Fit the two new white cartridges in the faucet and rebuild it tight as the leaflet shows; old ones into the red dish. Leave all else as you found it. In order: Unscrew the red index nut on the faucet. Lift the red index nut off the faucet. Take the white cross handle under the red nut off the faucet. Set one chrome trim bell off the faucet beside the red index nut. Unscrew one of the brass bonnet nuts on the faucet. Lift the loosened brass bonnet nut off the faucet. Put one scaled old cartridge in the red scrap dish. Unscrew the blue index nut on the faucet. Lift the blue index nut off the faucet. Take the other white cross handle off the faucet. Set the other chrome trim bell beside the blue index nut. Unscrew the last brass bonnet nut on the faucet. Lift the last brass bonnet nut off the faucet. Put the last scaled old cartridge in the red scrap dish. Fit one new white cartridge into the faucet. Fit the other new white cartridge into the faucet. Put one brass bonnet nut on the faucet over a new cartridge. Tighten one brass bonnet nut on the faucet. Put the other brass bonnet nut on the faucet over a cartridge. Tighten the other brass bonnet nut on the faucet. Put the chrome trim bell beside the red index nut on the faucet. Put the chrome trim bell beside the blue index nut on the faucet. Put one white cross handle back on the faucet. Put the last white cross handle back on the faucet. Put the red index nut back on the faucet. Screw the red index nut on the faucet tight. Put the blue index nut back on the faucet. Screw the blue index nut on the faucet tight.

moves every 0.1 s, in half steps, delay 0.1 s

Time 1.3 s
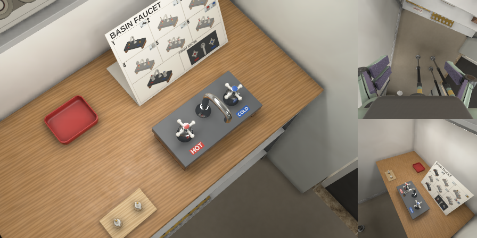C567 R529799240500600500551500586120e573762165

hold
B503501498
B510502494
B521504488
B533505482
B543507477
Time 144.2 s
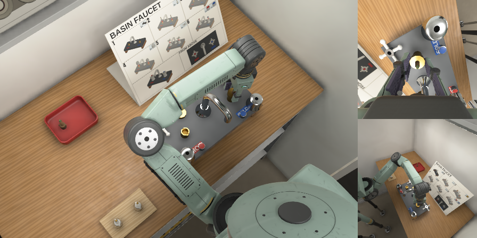C567 R560801400500600500523500403034e491753343

hold
R502476499
R500454500500502500500
R496436502500512500500
R486440504500526500500
R457472516500554500500e486528509
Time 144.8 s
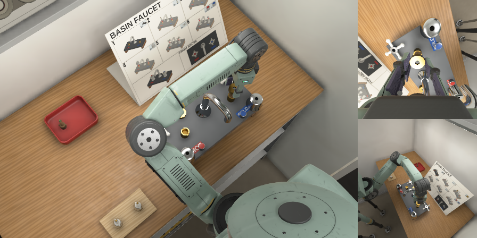C567 R559790400500600500515500401034e492750342

R428514526500580500500e466564511
R421558530498596501500e455586512
R438580522501596502500e460580505
R466580511501592502500e473546495
R485562505501580502500e484528494
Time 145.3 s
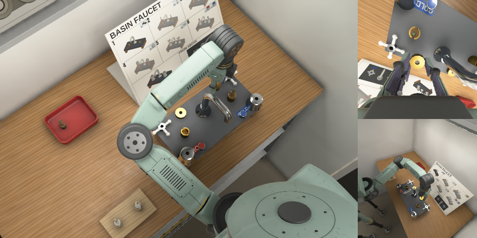C567 R544802406500600500441500419034e483767343

R496544502501552502500
R500534500500526500500
R500518500
hold
hold
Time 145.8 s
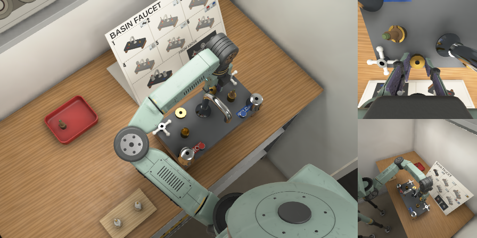C567 R543809406500600500423500436034e482770344

R500502500500500500510
hold
hold
hold
hold
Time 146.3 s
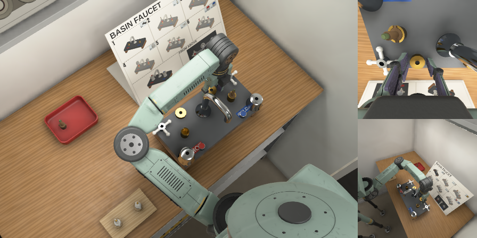C567 R543809406500600500423500436044e482771344

hold
R500486500
R500466500500504500500
R504438498500510500500
R510416498500516500500
R529412491500520500500
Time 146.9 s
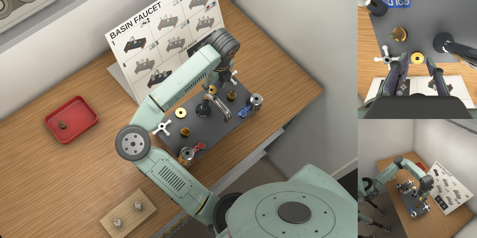C567 R544798406500600500420500441044e484765344

R554434484500524500500
R570472481500524500500
R569512482500522500500e522504529
R549536486500516500500e509520524
R523544494
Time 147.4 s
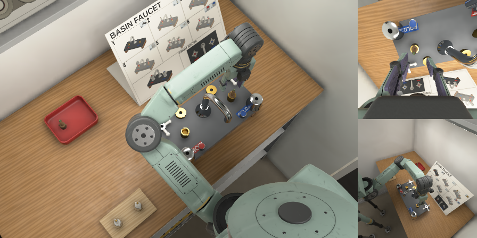C567 R558793401500600500410500457044e491762350

R505534497
R500518500499500498500
hold
hold
hold
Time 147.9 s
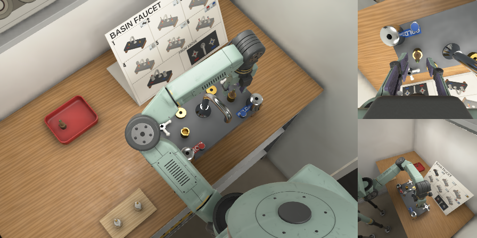C567 R559797401500600500409500458044e490765350

R499498498500500500463
hold
R500500500
hold
hold
hold
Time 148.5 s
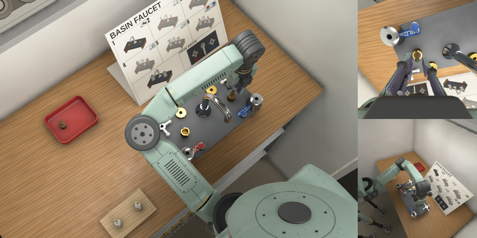C567 R559797401500600500409500458014e490764350

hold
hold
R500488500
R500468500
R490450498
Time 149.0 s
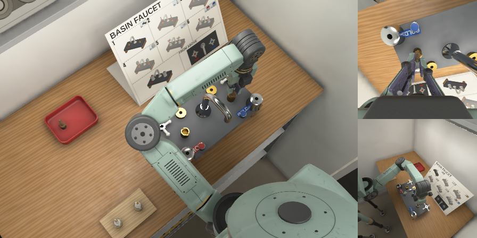C567 R559794401500600500409500458009e491763350

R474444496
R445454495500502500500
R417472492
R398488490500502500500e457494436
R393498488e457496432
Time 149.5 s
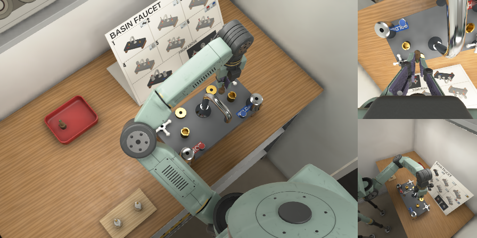C567 R543785400501600500409501459010e485760341

R391504488499504503500e461504434
R394508489e466498432
R394508489e470500435
R395508487500502500500e472506440
R393512488e480496439
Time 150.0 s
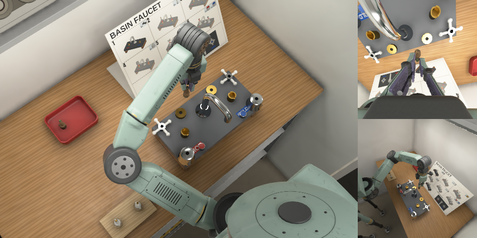C567 R516786397501600500408500461009e476761324

R391512488500502500500e483496444
R393510488501502502500
R393514488501504502500
R391516488e490506463
R394514489e497492464
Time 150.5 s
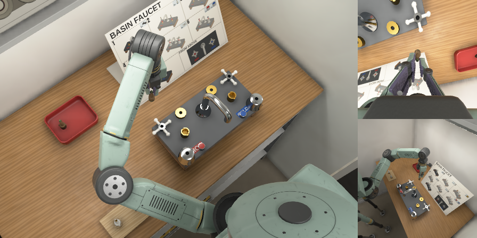C567 R488790394501600500407501463009e471763312

R394514489501502502500e496498473
R393516488
R394518489501504502500
R391520488
R393522488
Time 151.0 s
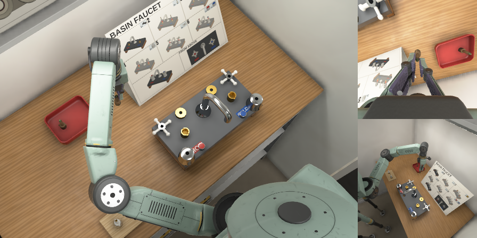C567 R460794392501600500406501465009e470765308

R396524489498502501500
R399528491499504503500
R404534492501504502500
R422538492
R447538496501502502500
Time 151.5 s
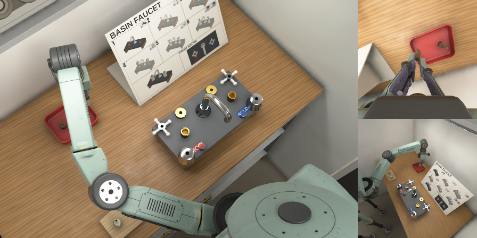C567 R435802389501600500405501467009e468770311

R476530500
R494514501
hold
hold
R501500502
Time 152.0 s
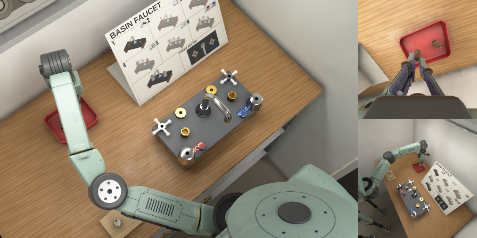C567 R432806389500600500405500468009e468772311

hold
R501504502
R501516502
R503530501
R503536501
R503534501
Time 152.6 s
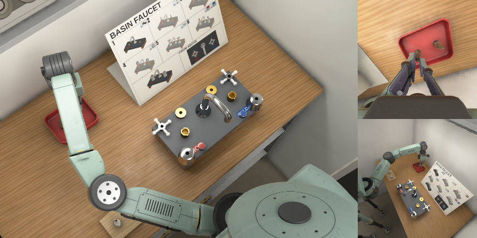C567 R433811389500600500405500468009e467774309

R500530500
R499526498
R500516500
hold
hold
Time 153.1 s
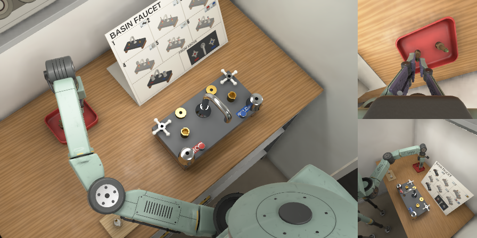C567 R433814389499600500405500468009e466776309

R500512500499500498515
hold
hold
hold
hold
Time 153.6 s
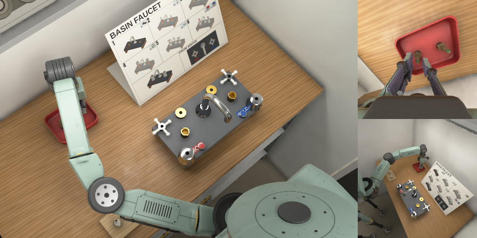C567 R433816389500600500405500468024e466777309

hold
R499488498
R501468497
R510452478e506466480
R522450448500498500500e506454442
R533458419500496500500
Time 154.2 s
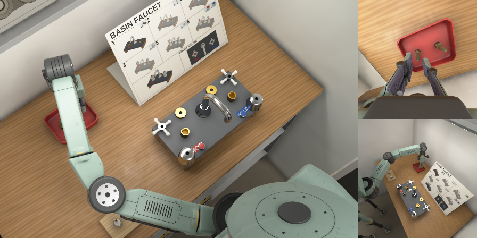C567 R434809387500600500405500468024e467771304

R541470406500496500500
R542480404
R543484401499496498500
R542486399
R544488398499496498500
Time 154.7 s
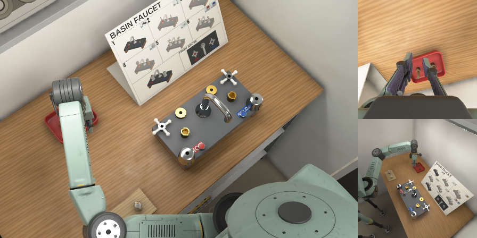C567 R444803363499600501406499465024e470767277

R544492398
R544494400498496496500
R544494398e547492406
R542494399499496498500e561480404
R544496398e565486406
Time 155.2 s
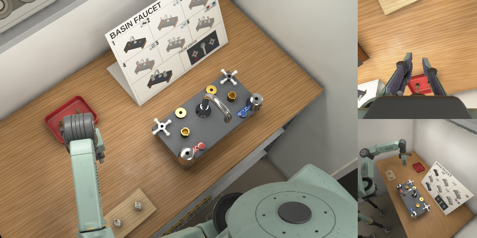C567 R454801337499600500407500462024e480765251

R544498400499498498500
R543500401499498498500
R543502401499496498500e583496418
R543508401e590494423
R542516406497496499500e588506429
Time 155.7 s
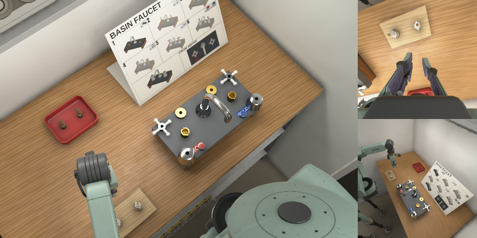C567 R465800312499600501409499460024e499766229

R533526423499496498500e580506443
R521532451e560498463
R511528475e534498482
R505516491e510502493
hold
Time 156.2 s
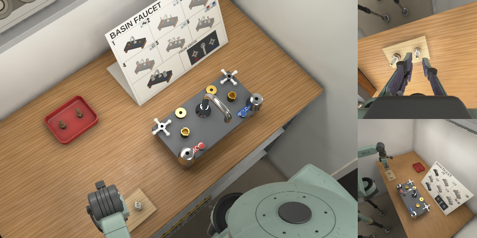C567 R471807298500600500409500458024e512767220

hold
hold
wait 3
R500512496500496500500
R501526493
R502536495500496500500
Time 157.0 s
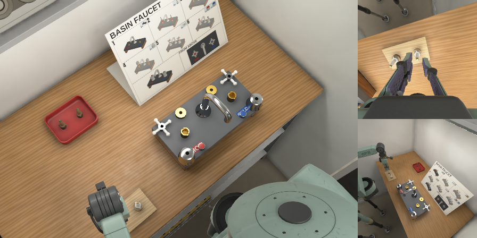C567 R471808297500600500410500457024e512768219

R502538499
R501536502
R500530500
R500518500
hold
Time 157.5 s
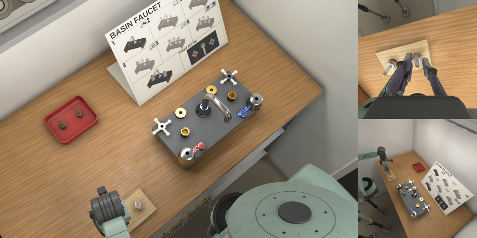C567 R471817297500600500410500456024e512772218

hold
hold
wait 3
R500500500500500500483
hold
hold
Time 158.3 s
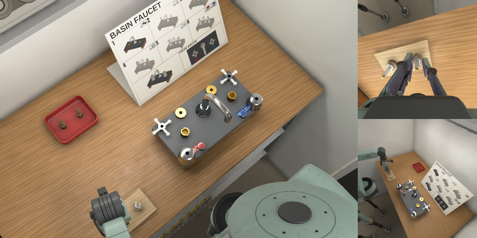C567 R471817297500600500410500456018e512772218

hold
hold
hold
R500488500
R500466500
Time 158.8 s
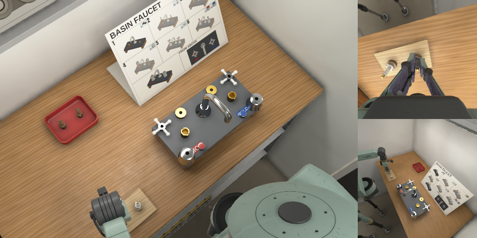C567 R471817297500600500410500456009e512771218

R508444512
R523430531
R539430555
R551440571e462462542
R557454580e439486548
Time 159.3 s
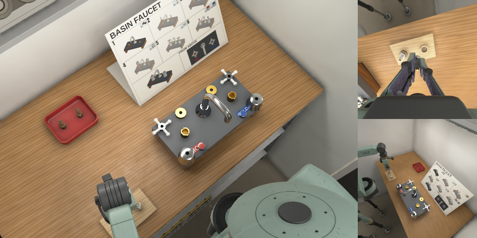C567 R478801306499600500410499456009e509762224

R561464584e428492555
R562470586e425490566
R562474586e427486576
R563476590e420492590
R563478590e417498602
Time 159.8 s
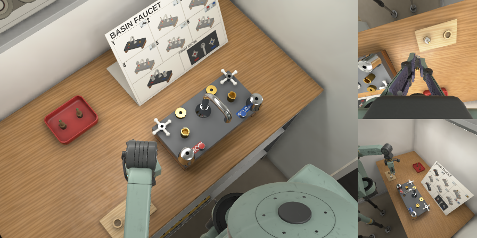C567 R494793328499600500410499456009e490759242

R565480589501502497500e429492608
R563484590e445482611
R563486590e469464605
R563488588e475468608
R562494586e476482615
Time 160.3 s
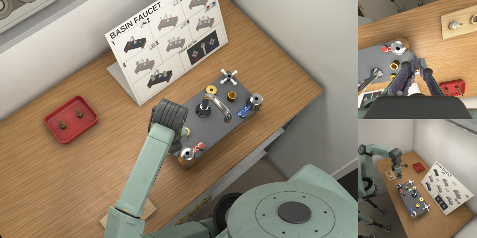C567 R511788351500600499410500456009e478752270

R561504584e473502623
R551516571e482504599
R532528545e489506558
R514528520
R503516505
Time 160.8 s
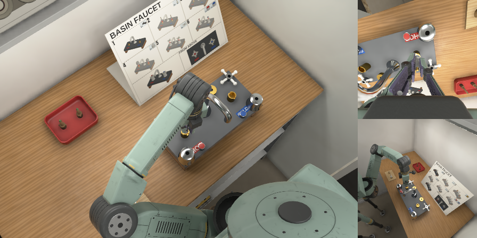C567 R522792365500600499410500456009e475752291

hold
hold
R500500500
R500502500
R501504502
R500512500
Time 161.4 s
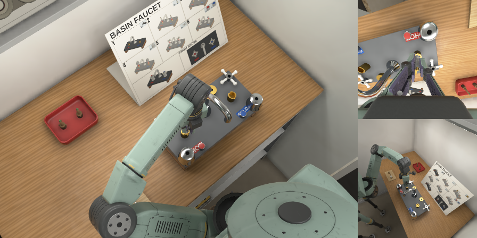C567 R522793365500600500410500456009e474753291

R500522500
R500528500
R500530500e488522508
R500524500e487524510
Re492516506
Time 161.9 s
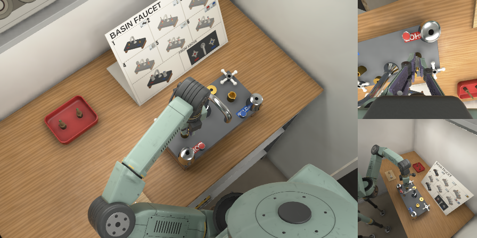C567 R522799365500600500410500456009e472757292

hold
hold
R500502500500500500515
hold
hold
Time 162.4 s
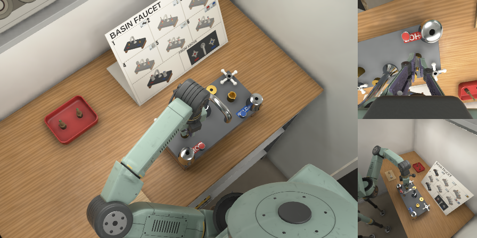C567 R522800365500600500410500457012e472757292

hold
hold
hold
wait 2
R500478500
R497456499
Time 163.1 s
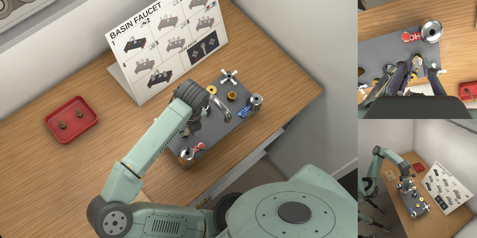C567 R522800365500600500410500456024e472757292

R493436490
R485434476
R468450449
R455474426
R446496411
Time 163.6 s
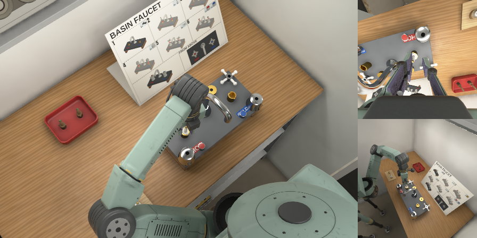C567 R517786358500600501410500457024e473756282

R443510410e511534394
R444520411e530522378
R446524412498502501500e552506370
R446528411e562510372
R446530412e571508386
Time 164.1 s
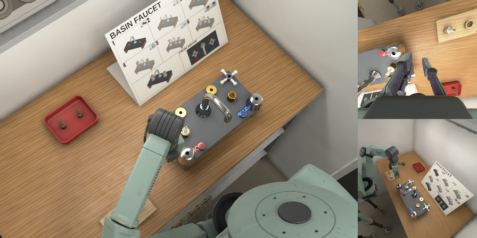C567 R503790336500600501410501457024e481762252

R446534412e579510389
R448538416e583510402
R452544421e575518419
R456552428e576514430
R471548452e553510453
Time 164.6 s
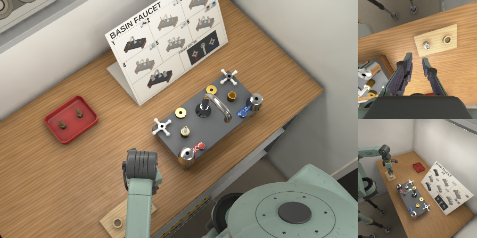C567 R489800315501600501410501457024e501767227

R485542476
R494524492
hold
R500500500
hold
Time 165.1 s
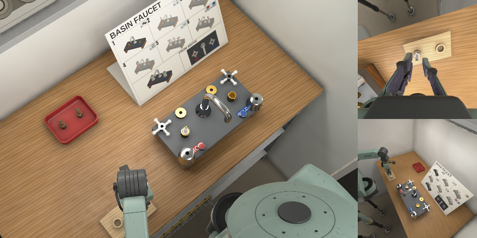C567 R486807310500600500410500457024e504769224

hold
hold
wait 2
R501512502500496500500
R499526503500494500500
R501536502
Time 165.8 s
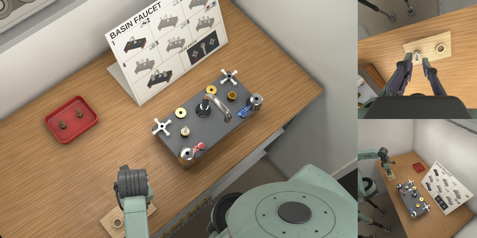C567 R486808310500600500410500456024e503769224

R500538500
R500536500
R500530500
R500518500
hold
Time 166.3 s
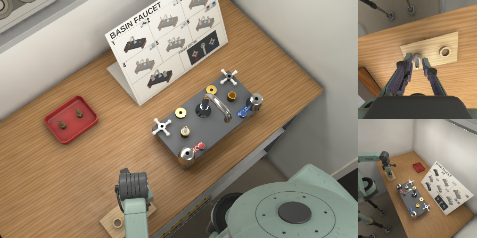C567 R486817310500600500411500455024e503773223

hold
hold
hold
hold
hold
R500500500500500500483
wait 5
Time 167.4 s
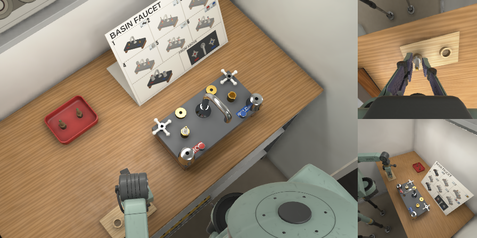C567 R486817310500600500411500455017e503773223

hold
hold
hold
hold
R500486500
R503464501
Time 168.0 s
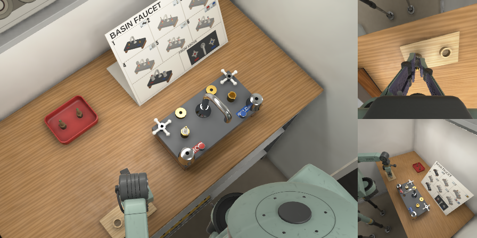C567 R486816310500600500411500455009e503773223

R514444511
R536432530
R557440551
R570456567e464446556
R571472582e427474580
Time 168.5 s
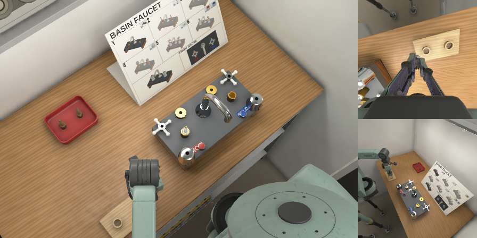C567 R496802319500600500411500455009e500761231

R560480596e398494609
R546482604e400492627
R532482608e418488633
R524482610502502499500e443478630
R516484616e455480631
